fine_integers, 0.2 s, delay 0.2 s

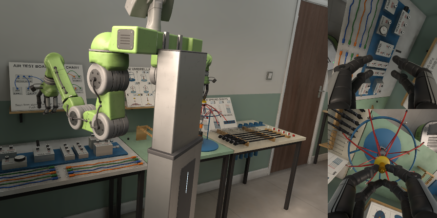R 98 -781 351, 0 0 -100, -1 100 0, 9, tips 19 -12 146, 18 12 146, -18 5 145, -18 -5 146. L 555 114 326, 37 -7 -93, 91 -16 37, 40, tips 18 28 147, 18 -28 146, -18 -28 147, -18 28 146. Base. Camera -540 883 639, 48 -85 -22, -86 -50 7
9849,-78135,35082,-135,31379,18,854,1862,-1233,14634,1842,1221,14613,-1842,518,14534,-1842,-498,14577,55456,11350,32552,21678,18142,3520,3995,1825,2810,14657,1842,-2784,14633,-1842,-2775,14663,-1842,2777,14627,0,0,0

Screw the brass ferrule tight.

9089,-79646,35073,14639,27791,65,0,1866,417,13840,1842,-1178,13443,-1842,-1542,13301,-1842,1665,13319,55454,11353,32563,21669,18140,3518,3999,1823,2785,14652,1842,-2794,14627,-1842,-2785,14657,-1842,2787,14621,-8,-8,-2
